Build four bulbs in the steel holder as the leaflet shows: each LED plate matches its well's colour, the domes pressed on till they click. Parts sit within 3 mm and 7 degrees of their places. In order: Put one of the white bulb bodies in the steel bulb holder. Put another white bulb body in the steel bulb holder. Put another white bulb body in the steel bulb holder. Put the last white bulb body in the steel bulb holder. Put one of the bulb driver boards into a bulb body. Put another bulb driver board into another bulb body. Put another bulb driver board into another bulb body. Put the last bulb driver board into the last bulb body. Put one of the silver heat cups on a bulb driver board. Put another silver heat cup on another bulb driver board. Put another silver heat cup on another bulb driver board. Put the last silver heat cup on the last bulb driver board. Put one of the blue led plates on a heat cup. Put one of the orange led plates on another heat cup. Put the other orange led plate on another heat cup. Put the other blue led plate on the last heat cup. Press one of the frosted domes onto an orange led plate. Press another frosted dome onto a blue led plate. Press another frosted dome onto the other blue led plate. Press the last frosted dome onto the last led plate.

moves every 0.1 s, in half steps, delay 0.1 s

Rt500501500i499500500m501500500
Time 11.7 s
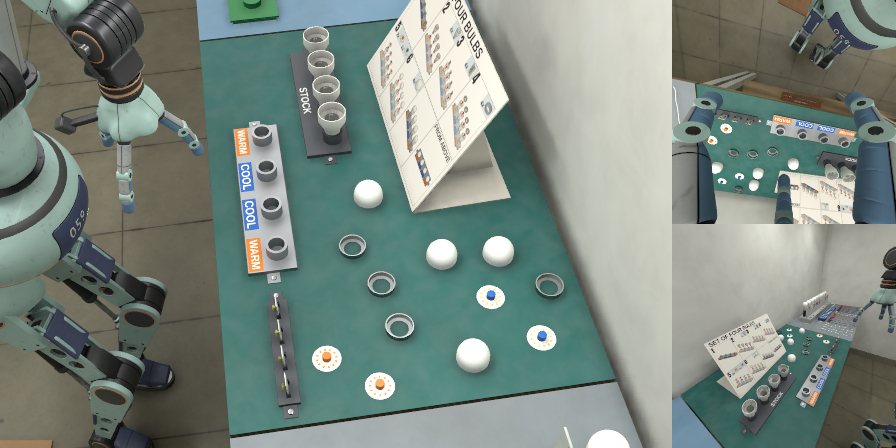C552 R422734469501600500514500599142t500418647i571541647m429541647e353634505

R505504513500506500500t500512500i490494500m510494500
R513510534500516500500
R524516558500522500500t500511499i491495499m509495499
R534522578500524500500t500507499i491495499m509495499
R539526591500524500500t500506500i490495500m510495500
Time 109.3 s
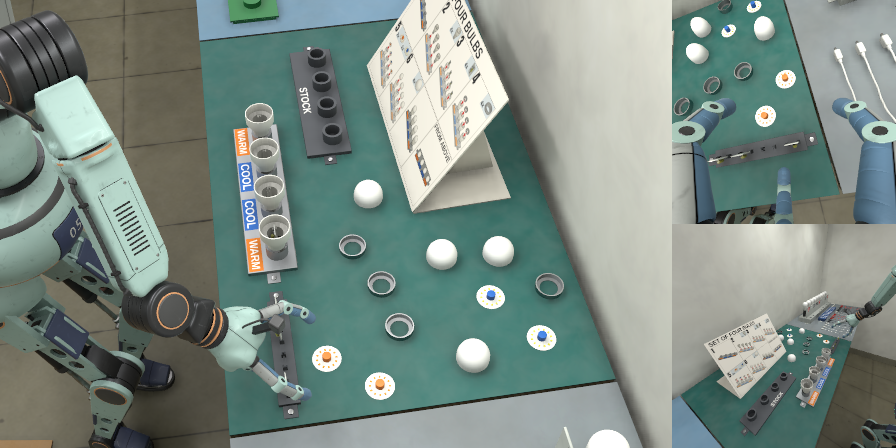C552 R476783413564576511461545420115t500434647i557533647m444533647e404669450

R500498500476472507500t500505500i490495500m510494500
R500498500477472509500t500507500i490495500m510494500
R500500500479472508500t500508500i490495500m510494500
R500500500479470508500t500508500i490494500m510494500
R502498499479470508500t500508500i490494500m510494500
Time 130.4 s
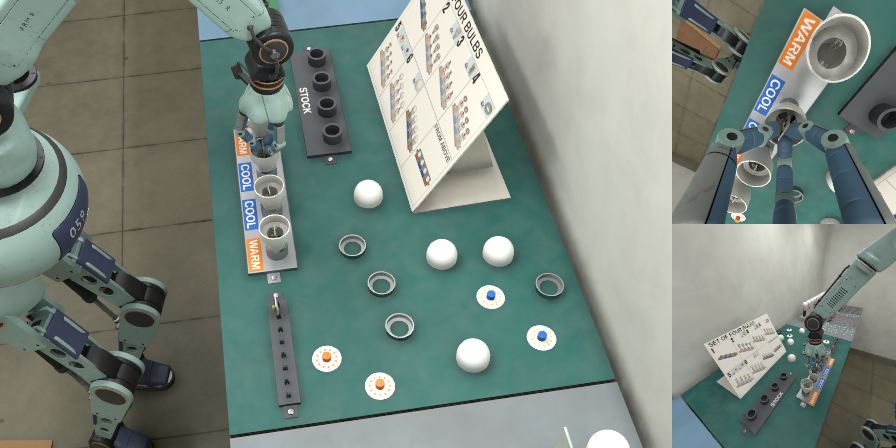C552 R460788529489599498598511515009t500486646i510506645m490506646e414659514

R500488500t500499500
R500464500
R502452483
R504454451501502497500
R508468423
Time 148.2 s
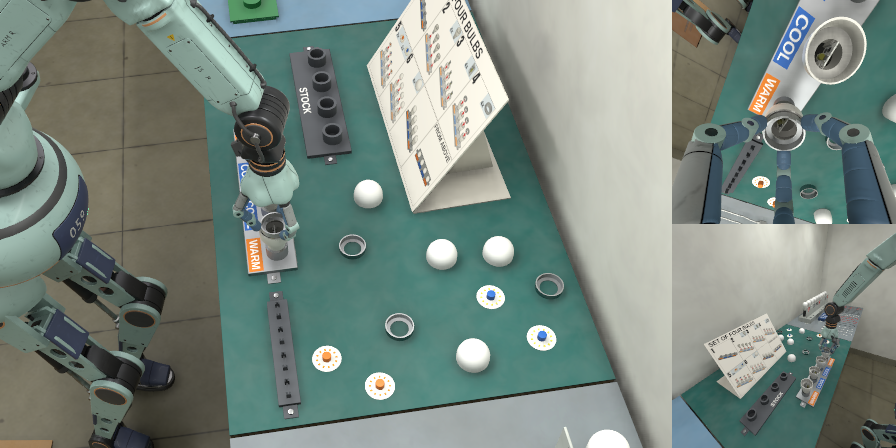C552 R467787482500600500599500515043t500470646i526515646m474514646e413658492

Rt500499500i500499500m501500500
Rt500498500i502501500m498501500
Rt500496500i504502500m497502500
Rt500494500i505503500m494503500
Rm495503500
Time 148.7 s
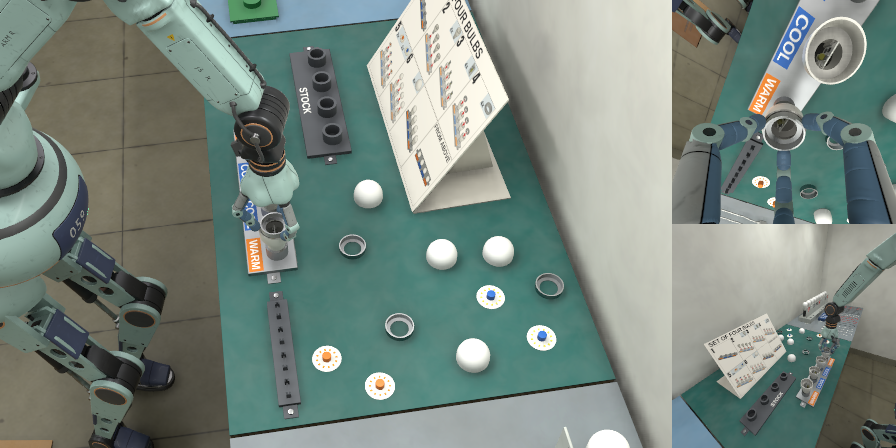C552 R467787482500600500599500515048t500468646i528516646m472516646e413658492

hold
hold
R502490499
R505472497
R520466483
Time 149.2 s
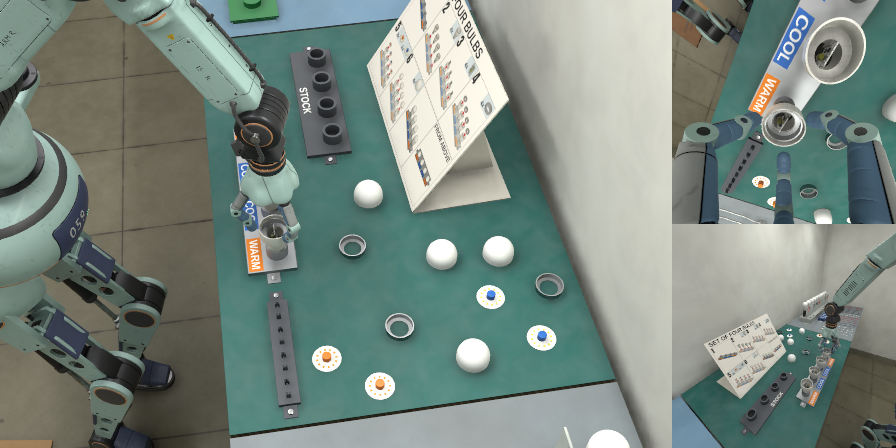C552 R467787482500600500599500515058t500463646i532518646m468518646e412657492

R546476464499500498500
R567494449
R580508442499498498500
R580516442
R579520440498500497500
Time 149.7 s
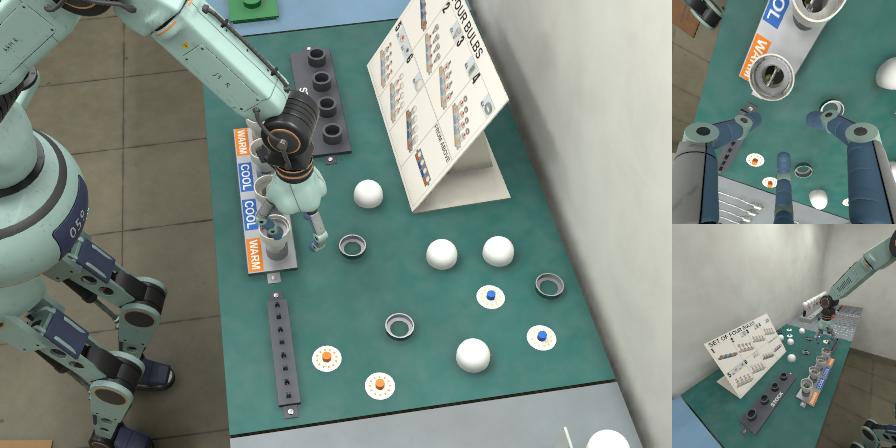C552 R481782472501600500599499516058t500463646i532518646m468518646e417662487

R579524440
R579528440498500497500
R577532441
R576534444500500496500
R574538445
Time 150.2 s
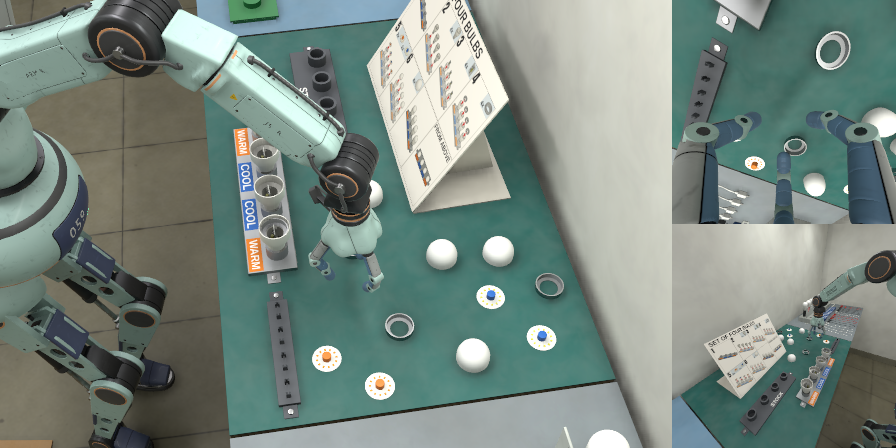C552 R503789456502600499599498516058t500463646i532518646m467518646e430682479

R573544446498500497500
R558546457
R537542472498500497500
R520528486
R507512496
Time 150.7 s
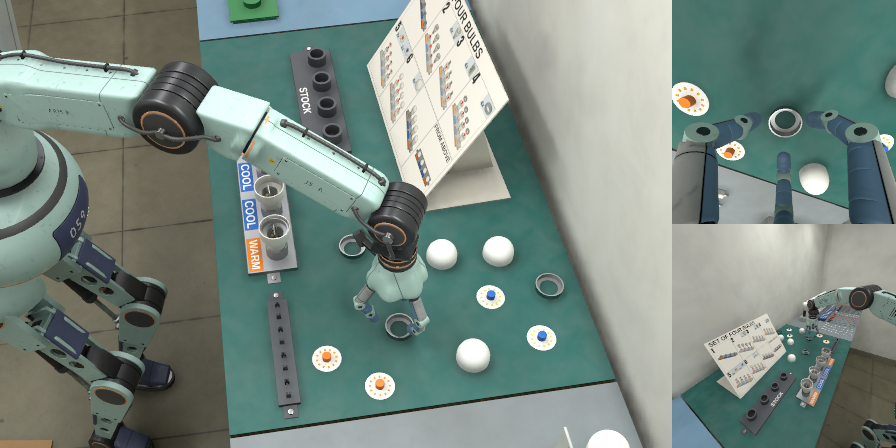C552 R519800443504600499599497516058t500463646i532518646m467518646e438711472

hold
hold
hold
hold
hold
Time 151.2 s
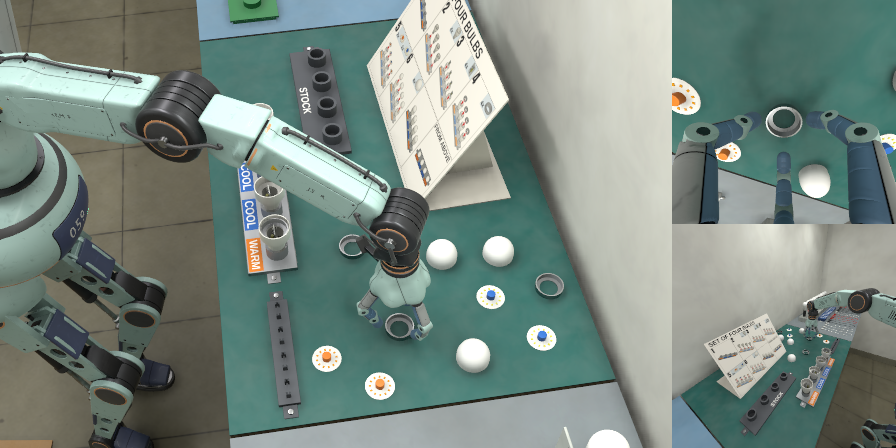C552 R520802443505600498599496516058t500463646i532518646m467518646e439714472

hold
R501512502
R501524502501502502500
R500528500
R500524500
R500512500
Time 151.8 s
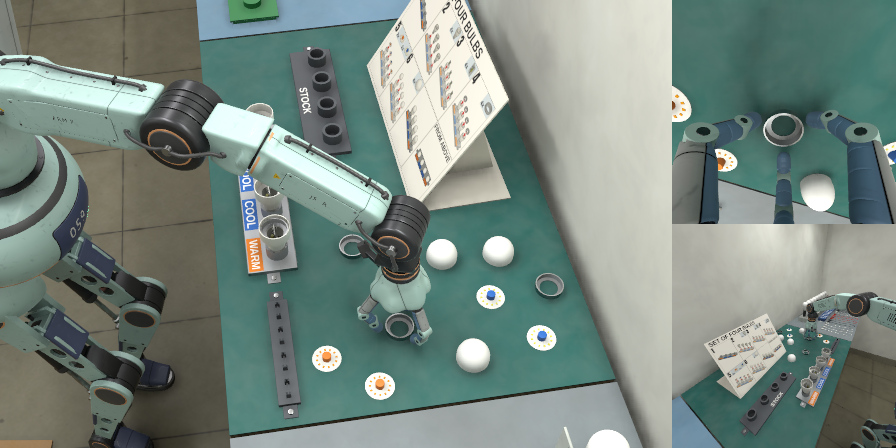C552 R520806443504600498599497515058t500463646i532518646m467518646e439718472

R500504500
hold
hold
Rt500505500i496498500m505497500
Rt500511500i490495500m510494500
Rt500508500i493497500m507496500
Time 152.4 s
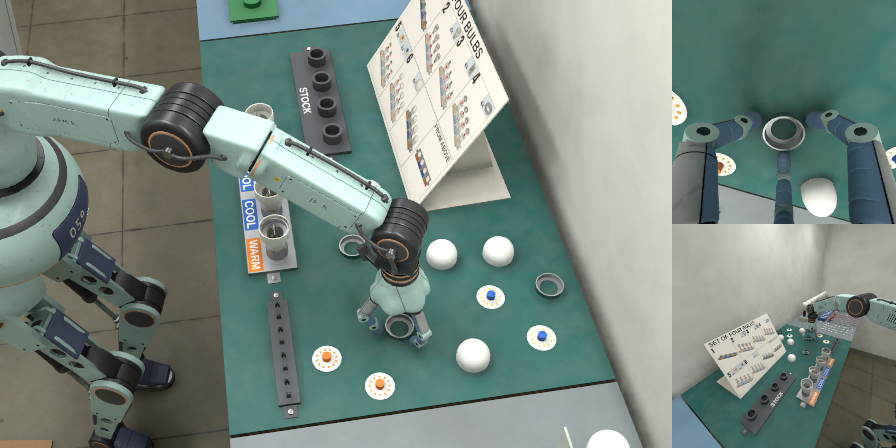C552 R520807443504600498599496515057t500463646i532518646m468518646e439719472

Rt500502500i496498499m505498499
Rt500504498i493495497m508496497
Rt500507497i490494496m511494495
R500496500
R496476505m509495497
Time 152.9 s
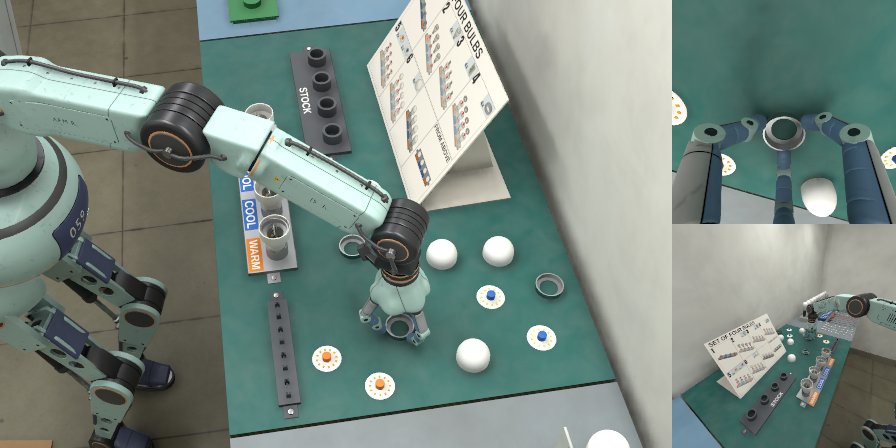C552 R520807443504600498599496515044t500470646i527515646m474515646e439719472

R489454513
R471440533
R451440554
R438444569
R432454574
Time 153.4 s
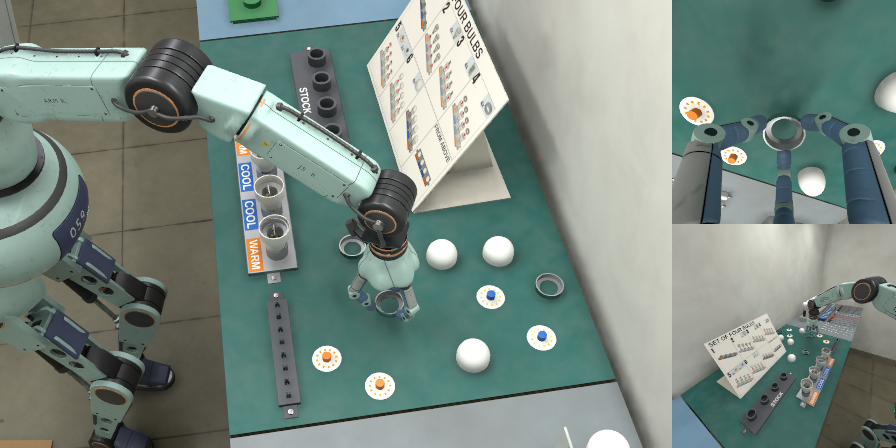C552 R514796450504600498599496515044t500470646i526515646m474515646e436697476

R431462575
R432468577
R430472578
R430474578
R430478578
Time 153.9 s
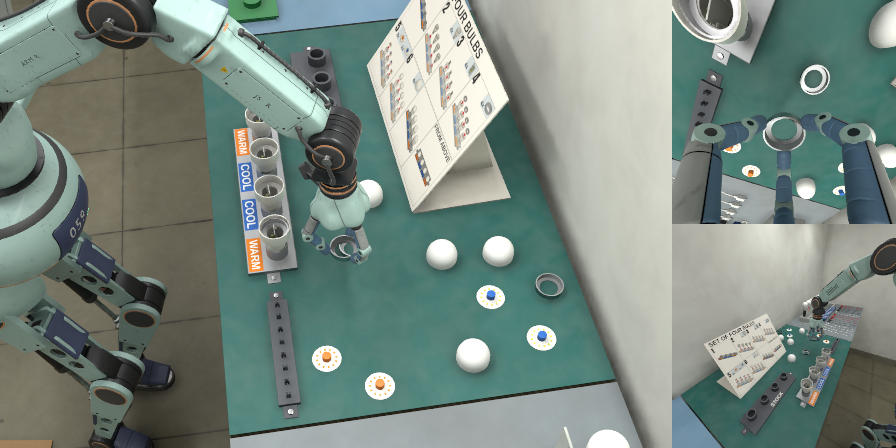C552 R495785471505600498599496515043t500470646i526515646m474515646e424671487

R430482578501498502500m508494497
R430484578
R431488580
R431494580
R432500574
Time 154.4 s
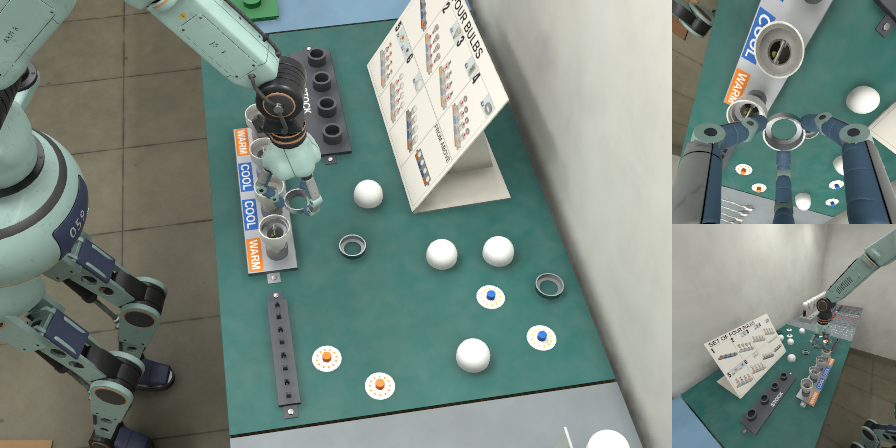C552 R475781493505600498599496516043t500470646i526515646m474514646e411656497

R449512555
R467520535
R485514518
R496504505503500501500
hold
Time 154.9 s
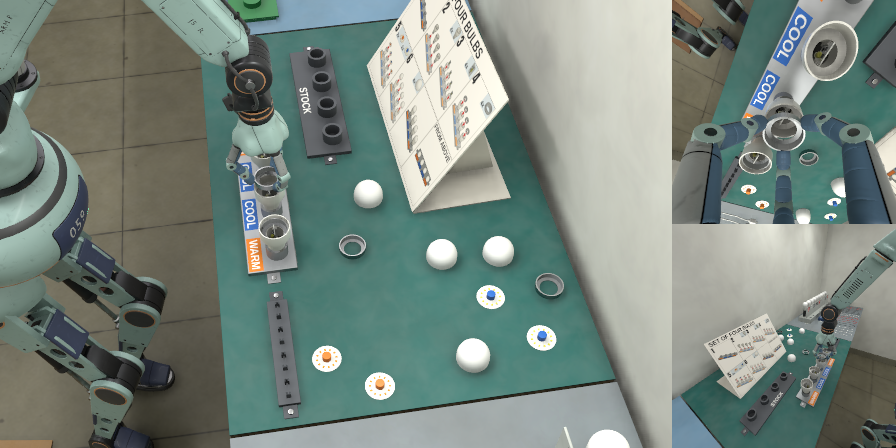C552 R463783506504600498599496516043t500470646i526515646m474514646e407652503

hold
hold
hold
hold
R500508500
R501514502
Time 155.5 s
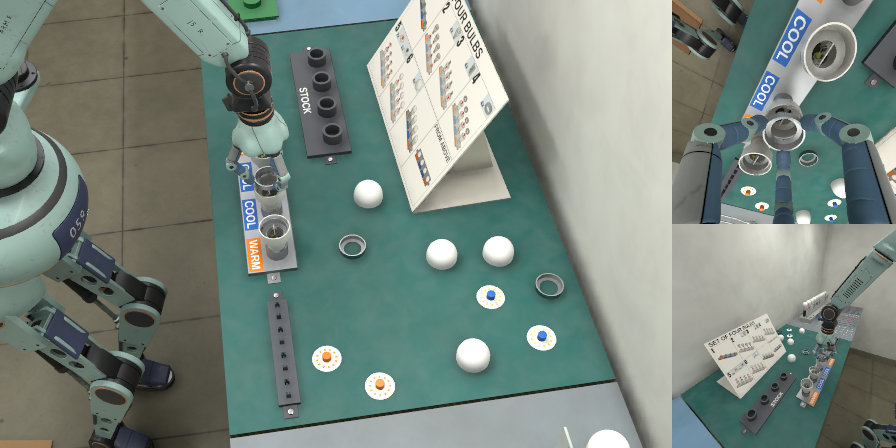C552 R463783506504600499599496516043t500470646i526515646m474514646e407652502

R501516502
R500516500
R500512500
R500504500
hold
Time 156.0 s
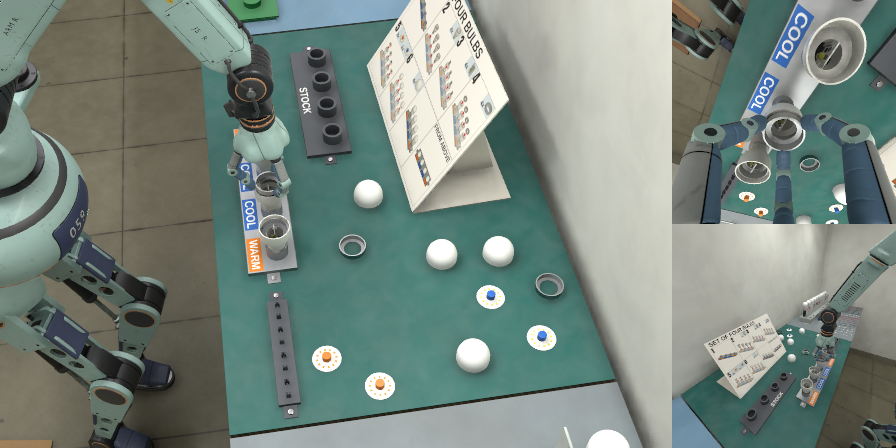C552 R463787506504600499599496516043t500470646i526515646m474514646e410655503

hold
Rt500503499i496497499m504497499
Rt500501500i499500500m501500500
Rt500498500i502501500m498501500
Rt500496500i504502500m497502500
Rt500496500i504502500m496502500
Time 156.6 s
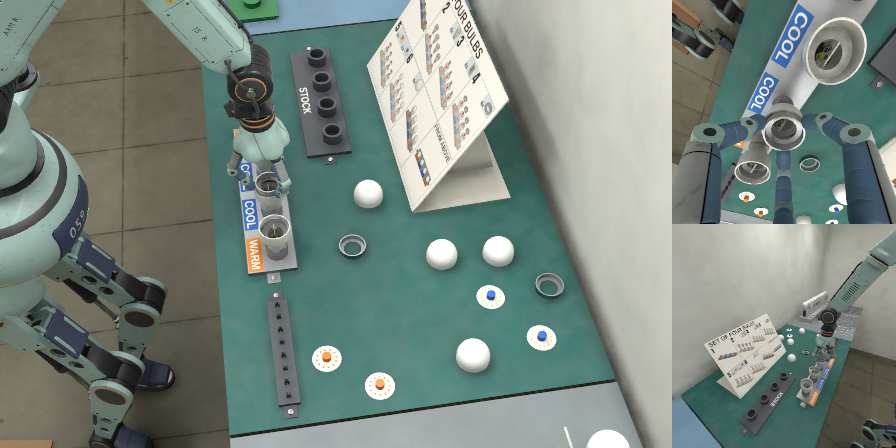C552 R463787506504600499599496516047t500468646i527515646m472515646e410654502

hold
Rt500498500i502502500m497502500
Rt500498500
R503490498i502501500
R512474493m499501500
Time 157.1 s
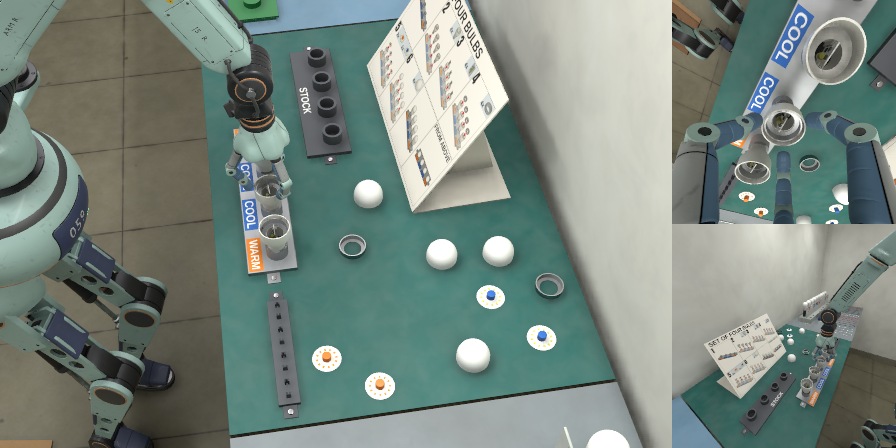C552 R463787506504600499599496516056t500464646i531518646m468518646e410654502

R533470481t500499501i501501501
R561482466499500503500
R580498455
R586514452501500502500
R586526452501500502500
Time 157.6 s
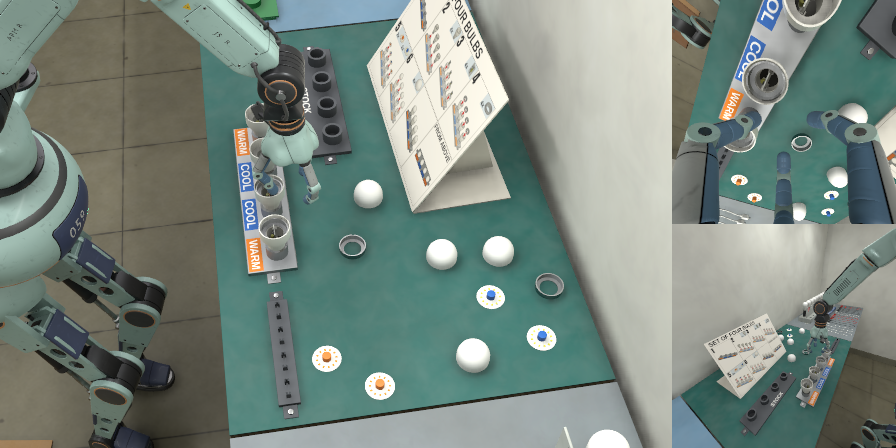C552 R478783498502600499599498516059t500463647i533519647m468518646e413657500

R584536453499500503500
R575548458
R567562463500500500500
R548562472500500500500
R526554485
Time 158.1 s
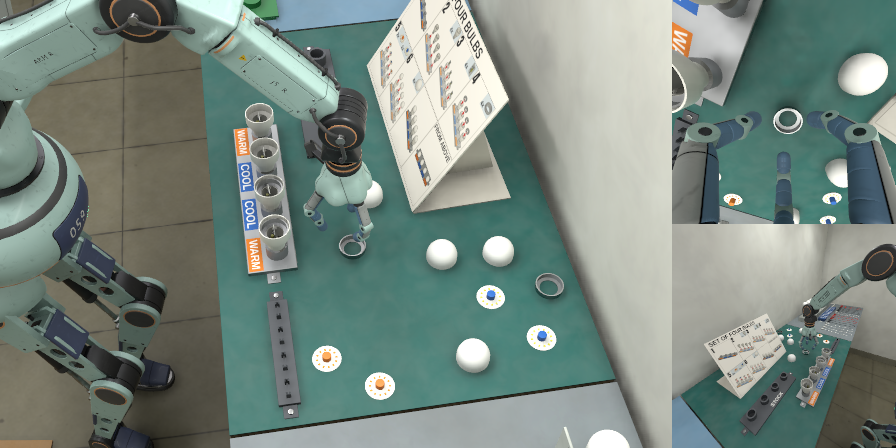C552 R498795487499600500599501516059t500463647i533519647m468518646e429677494

R509536495
R502516499
hold
hold
hold
hold
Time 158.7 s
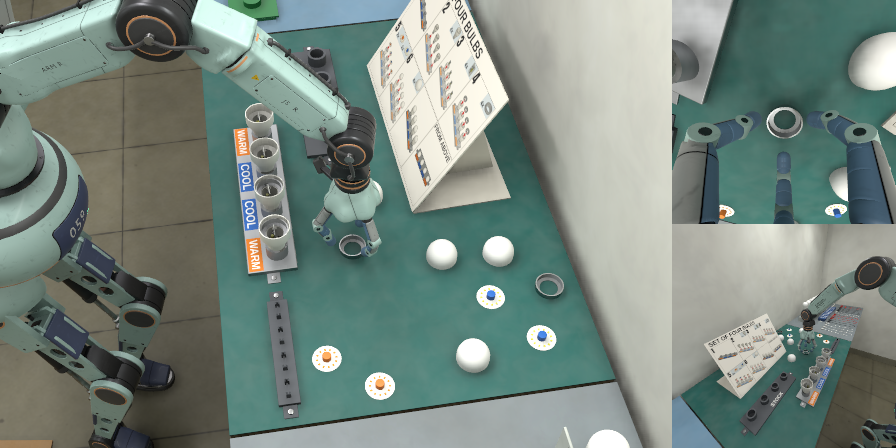C552 R501802485500600500599500516059t500463647i533519647m468518646e434684493

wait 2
R500512500
R500524500503502501500
R500528500
R498524501500500500500
R499512503
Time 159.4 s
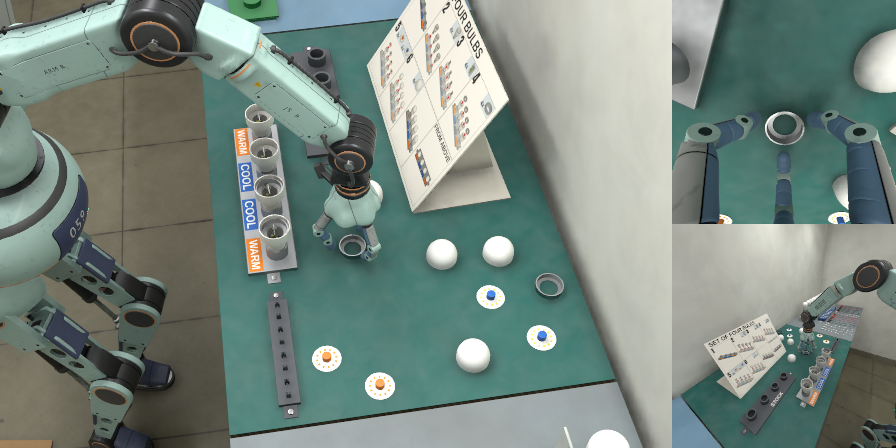C552 R500806485500600501599500515059t500463647i533519647m468518646e435687492

hold
R500502500
hold
hold
hold
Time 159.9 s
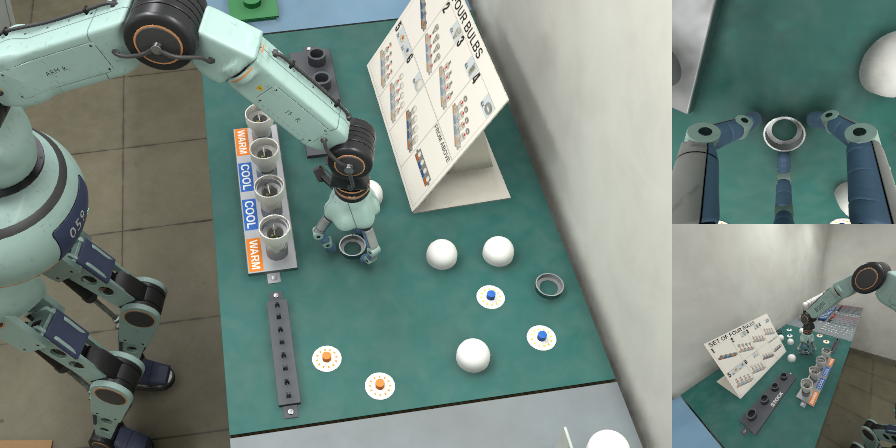C552 R500808486500600500599500515059t500463647i533519647m468518646e435688492

Rt500511500i490494500m510495501
Rt500504499i495497499m504498499
Rt500504500i496498500m503498500
Rt500503500i499499500m501499500
Rt500505499i494497499m506497499
Rt500508498i490494497m510494497
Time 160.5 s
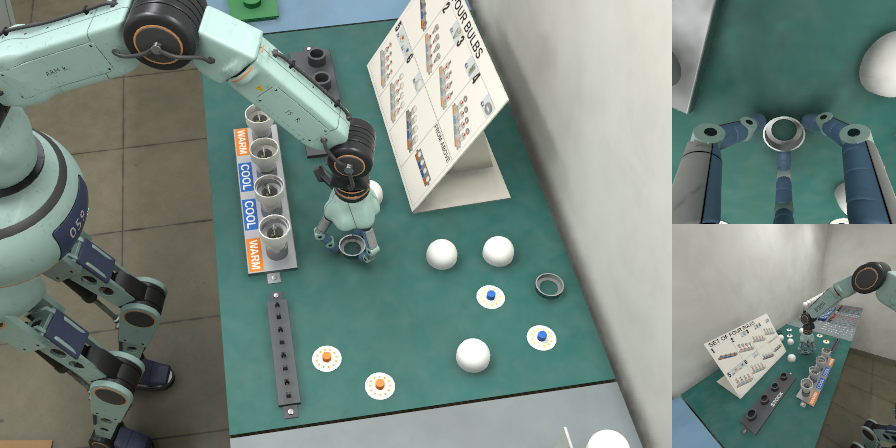C552 R500808486500600500599500515047t500469647i527516647m472516647e435688492

Rt500509496i488493495m513493495
Rt500509497m512493496
R498486501
R496464505
R483444519
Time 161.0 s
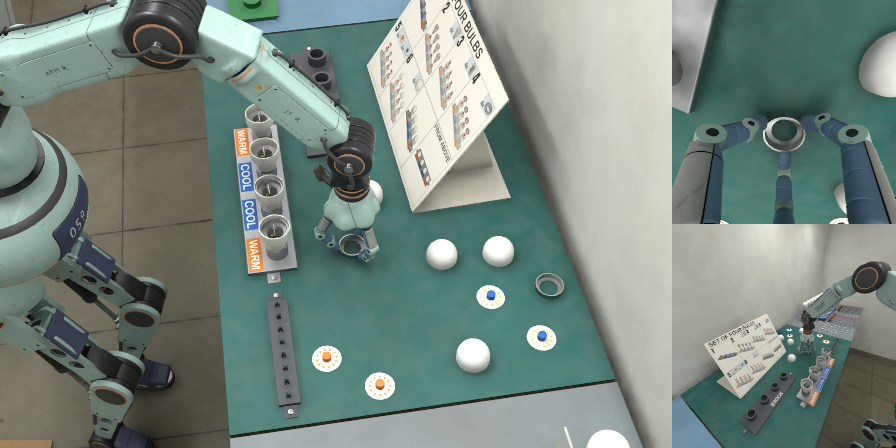C552 R500806486500600500599500515043t500471646i525515646m474515646e435687492

R463432540
R446432557
R437442567
R434450573
R432458574
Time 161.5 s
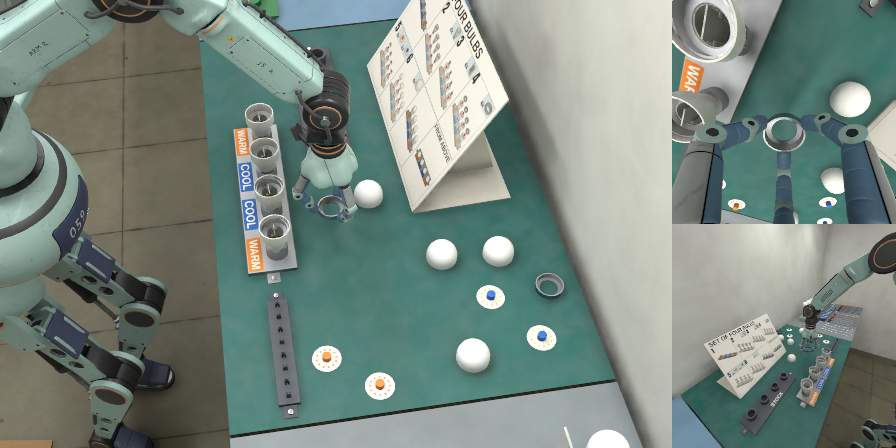C552 R489790497501600500599499515043t500471646i525515646m474515646e424669499

R431466575
R428472579
R430480578
R428488579
R437500567
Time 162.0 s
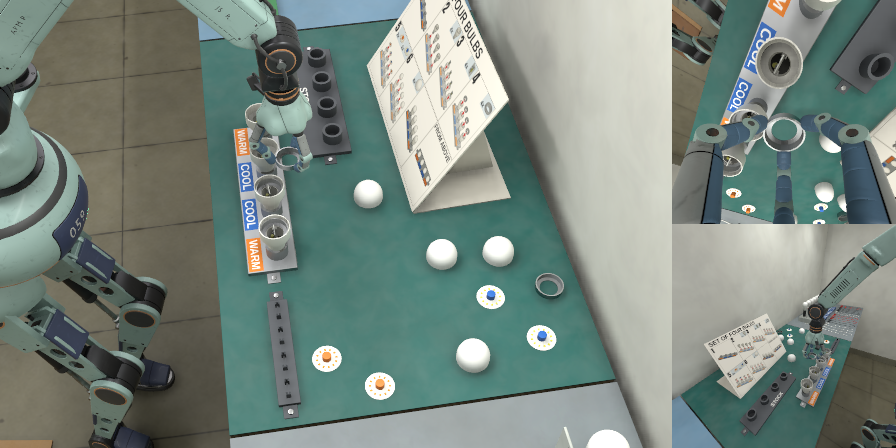C552 R470781518500600500599500515043t500471646i525515646m474515646e411656508

R457514546
R476518526
R492510510
hold
hold
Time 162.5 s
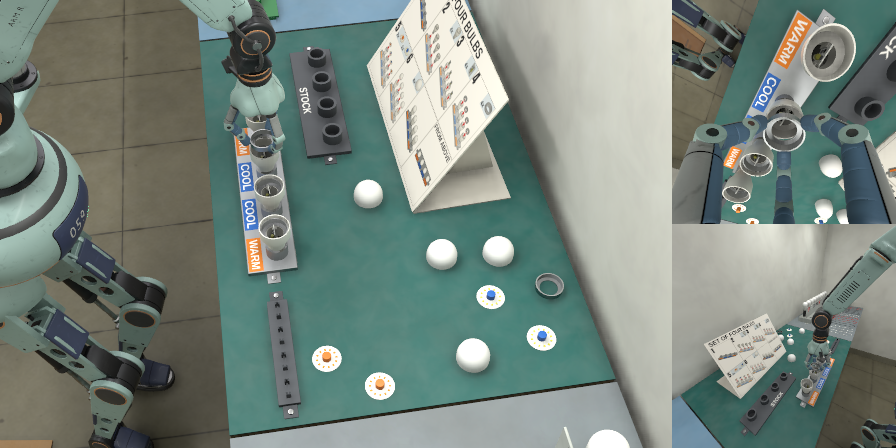C552 R459783530500600500599500515043t500471646i525515646m474515646e407653512

hold
hold
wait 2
R498508501
R498516501
R498518501
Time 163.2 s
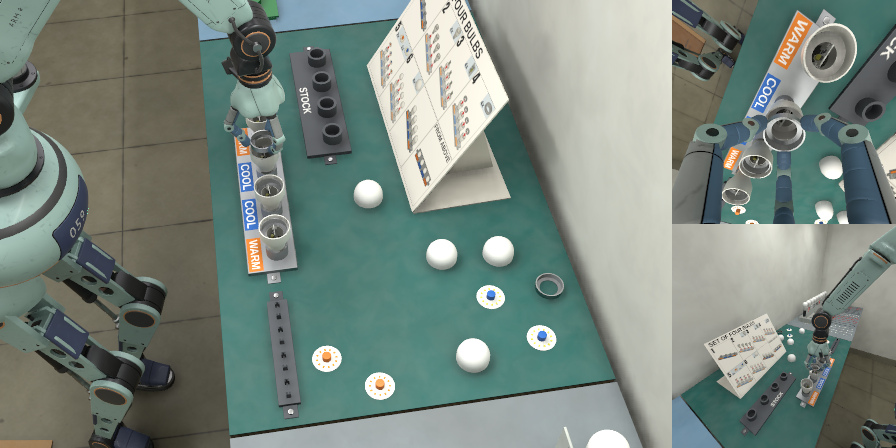C552 R459784530500600500599500515043t500471646i525515646m474515646e408654512

R500516500
hold
Ri490494497m511492496
R500500500
hold
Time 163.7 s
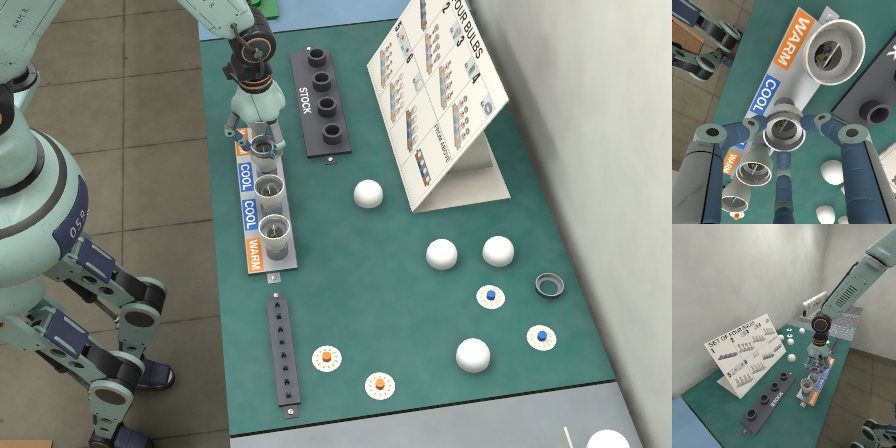C552 R459787530500600500599500515043t500471646i526515646m474515646e410655513

Rt500506498i492495497m509495497
Rt500502499i497498499m503498499
Rt500499500i501501500m499501500
Rt500497500i503502500m497502500
Rt500495500i504503500m496503500
Rt500493500i506503500m494503500
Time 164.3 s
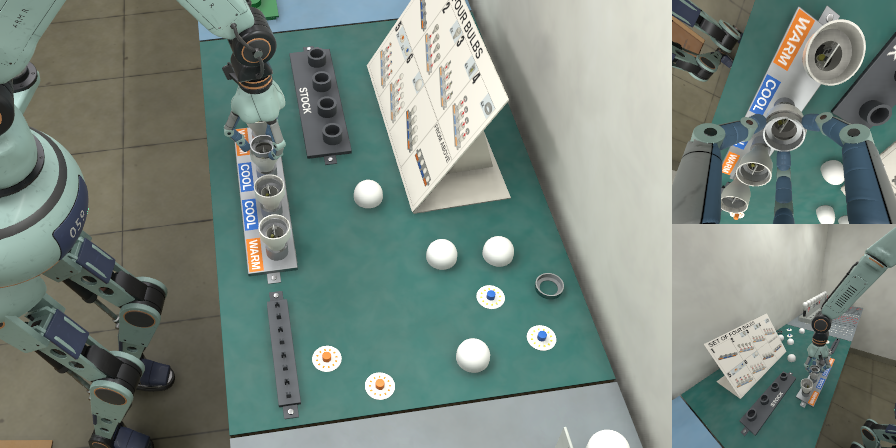C552 R459787530500600500599500515048t500468646i528516647m472516647e410655513

Rt500495500i504502500m496502500
Rt500498500
R500498500
R500488500
R500480500
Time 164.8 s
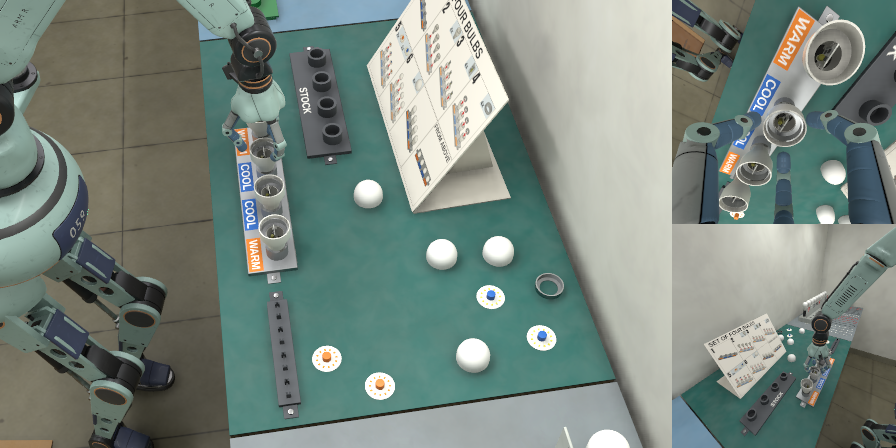C552 R459787530500600500599500515058t500462646i532519647m467518647e409655513

R501486502
hold
R500500500
hold
R500498500
R503486501499500498500e500486500
